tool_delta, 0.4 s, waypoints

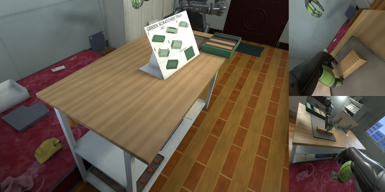R -65 458 1871, 6 99 -15, 27 -16 -95, 36, tips 15 21 124, 21 72 125, 4 72 125, -12 73 122, -27 74 109. L 185 555 1559, -18 95 -25, 83 1 -56, 31, tips 15 -15 125, 15 -79 126, 6 -44 74, -10 -41 66, -21 -39 59. Base. Camera 1384, 0 63 78, 100 0 0

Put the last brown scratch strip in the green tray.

R500500500500500500501t500499500i500500500m500500500r500501500l500500500 L500500502500500500494t500497500i500502500m500500500r500500500l500500499 B500500500
